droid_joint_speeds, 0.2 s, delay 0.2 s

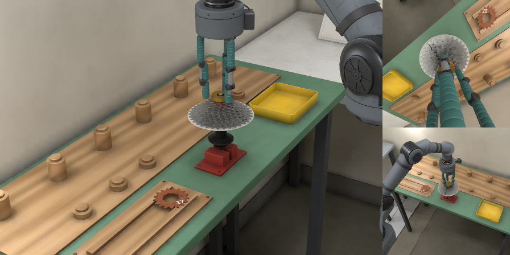R joints -4 29 46 77 -18 68 130, 621 -177 172, 0 0 -100, -11 99 0, 46. Torso joints 865. Base. Camera -37 899 775, 50 -72 -48, -83 -55 -3

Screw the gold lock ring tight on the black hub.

[0.24, -0.31, -0.03, 0.11, 0.03, -0.08, -1.68, 0.64, 0.000, 0.000, 0.000, 0.00]
